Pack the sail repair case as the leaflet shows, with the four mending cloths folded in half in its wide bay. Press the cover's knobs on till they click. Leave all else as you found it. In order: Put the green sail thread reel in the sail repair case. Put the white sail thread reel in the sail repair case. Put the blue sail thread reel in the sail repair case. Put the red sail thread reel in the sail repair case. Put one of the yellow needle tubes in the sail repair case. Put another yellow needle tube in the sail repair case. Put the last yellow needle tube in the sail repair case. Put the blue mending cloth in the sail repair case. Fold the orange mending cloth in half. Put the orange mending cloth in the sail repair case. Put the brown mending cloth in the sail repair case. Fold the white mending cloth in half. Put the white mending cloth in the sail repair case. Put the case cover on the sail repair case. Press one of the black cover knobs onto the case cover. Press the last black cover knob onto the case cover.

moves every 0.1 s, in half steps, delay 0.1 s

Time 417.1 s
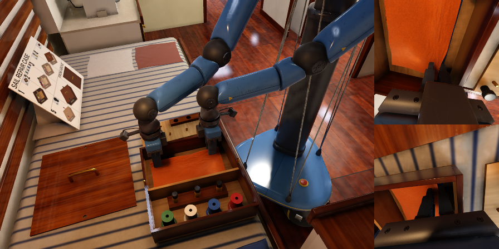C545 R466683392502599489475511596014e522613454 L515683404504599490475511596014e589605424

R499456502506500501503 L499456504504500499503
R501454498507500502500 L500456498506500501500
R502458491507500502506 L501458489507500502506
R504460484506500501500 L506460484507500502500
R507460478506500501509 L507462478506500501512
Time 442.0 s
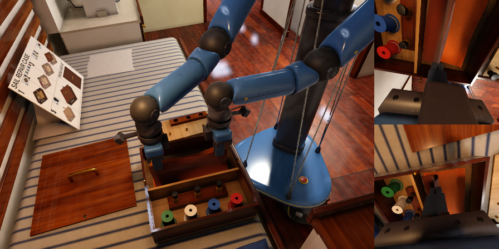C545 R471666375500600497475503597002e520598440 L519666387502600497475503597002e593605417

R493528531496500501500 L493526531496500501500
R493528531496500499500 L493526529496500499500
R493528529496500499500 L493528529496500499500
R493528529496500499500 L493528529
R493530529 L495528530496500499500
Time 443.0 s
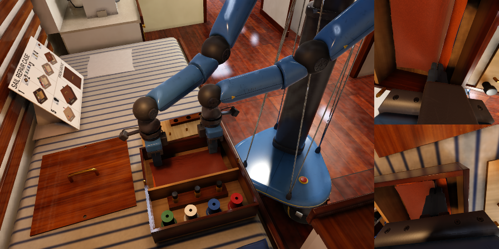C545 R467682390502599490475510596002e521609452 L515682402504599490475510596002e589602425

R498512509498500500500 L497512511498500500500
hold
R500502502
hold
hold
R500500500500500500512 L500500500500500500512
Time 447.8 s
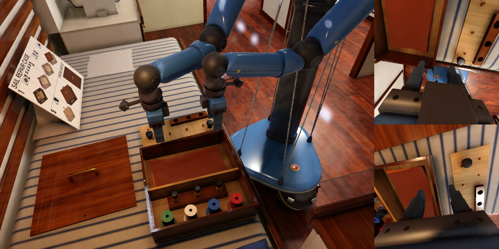C545 R468660408500600500475500597053e517607473 L517660421500600500475500597054e592611448

B471470501
B469468501
B468467501
B467465500
B465464500
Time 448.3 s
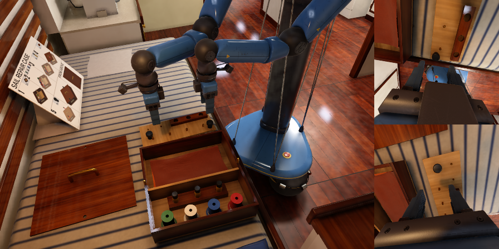C545 R463660431500600500475500597053e511607497 L511660444500600500475500597054e586611472

B464463500
B463462500
B463461501
B462461501
B461460501
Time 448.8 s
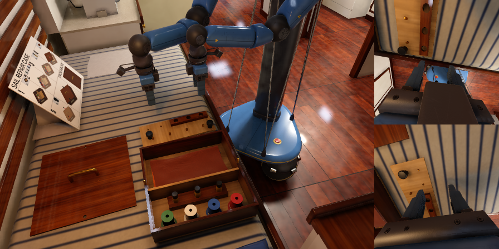C545 R456660459500600500475500597053e504607525 L504660472500600500475500597054e579611500

B461459500
B461459500
B461459501
B460459501
B460459501
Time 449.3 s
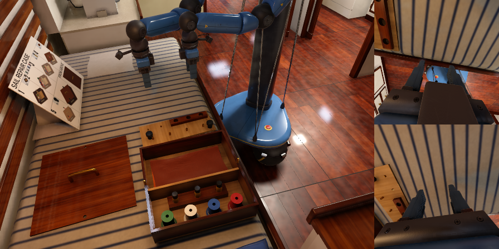C545 R448660489500600500474500597053e496607555 L496660502500600500475501597054e571611530

B461460500
B462460500
B462461500
B463462501
B464462501
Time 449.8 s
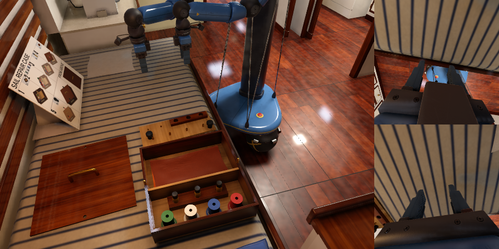C545 R440660519500600500474500597053e489607584 L489660532500600500475501597054e563611560

B465463501
B466465500
B467466500
B468467500
B470469501
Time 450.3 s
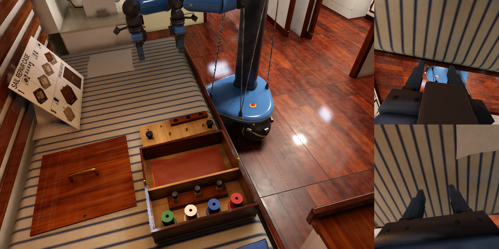C545 R433660545500600500474500597053e482607610 L482660558500600500474501597054e557611586

B472471501
B474473500
B476475500
B477477500
B479478501
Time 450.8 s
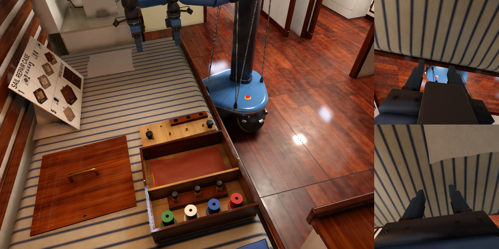C545 R428660565500600500474500597053e477607630 L477660578500600499474501597054e552611605

B481480500
B484483500
B486486500
B488488501
B490490500
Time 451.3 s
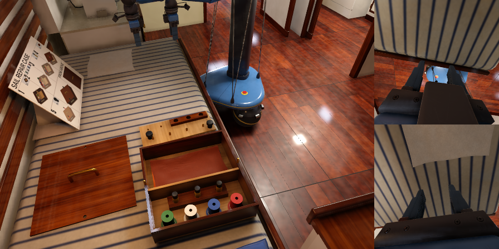C545 R425660578500600500474500597053e474607642 L473660591500600499474501597054e548611617

B493493500
B496495500
B498497500
hold
hold
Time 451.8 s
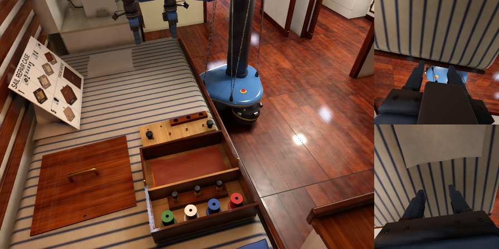C545 R424660582500600500474500597053e473607645 L472660595500600499474501597054e547611620

hold
hold
hold
hold
hold
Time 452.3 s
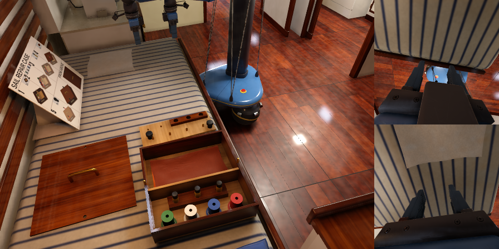C545 R424660582500600500474500597053e473607645 L472660595500600500474500597054e547611620

hold
R484504502499500504505 L506498490
R464512505497500511516 L511498479
R444522508496500517500 L516496465500498500500
R432532508496502524528 L522496454
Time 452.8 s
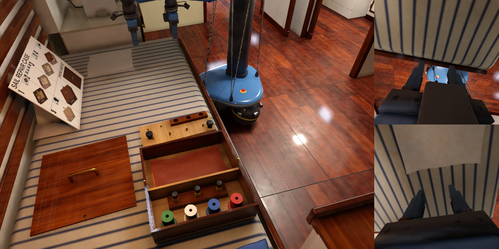C545 R417663583493600498474500597054e471607646 L474660591500600500474500596054e548611619

R432540507493502529500 L527496444500498500500
R437546505491502531521 L530494437
R453552503493500529500 L531494433500498500500
R471556501494500524500 L533494432500498500500
R484556500496500517500 L532494437500498500500
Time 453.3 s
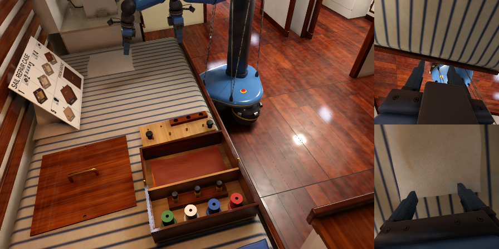C545 R402676584468595492475500597090e472610649 L482659573500600500472500596054e552611611

R491554498497500511504 L527494444500498500500
R495542497498500507500 L520496456500498500500
R498530499497500505500 L513496470
R500514500
L501498498
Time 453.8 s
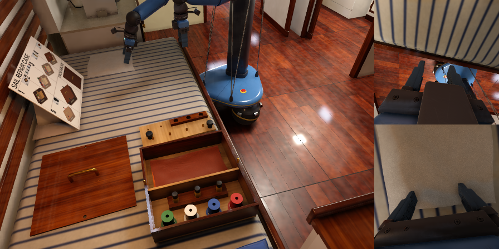C545 R400687584462592490475500597094e472609648 L487658563500600500471500596054e553610606

hold
hold
hold
R500502500
R500504500
R500504500
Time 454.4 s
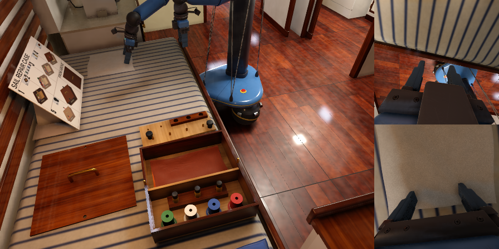C545 R400687584462592490475500597094e472609648 L487658563500600500471500596054e553610606

R500504500
hold
R502506500
R509506502
R517506504
